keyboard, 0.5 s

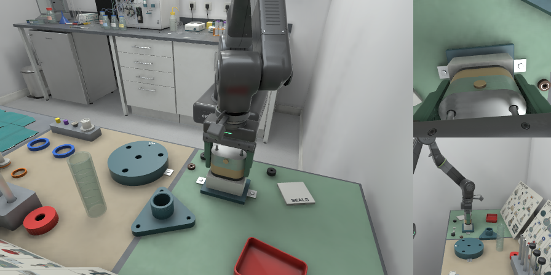R 56 357 432, 0 100 0, -94 0 33, 82. Base. Camera 1279, 1 54 84, 100 -2 0

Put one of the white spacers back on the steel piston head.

> r7 s1 z15
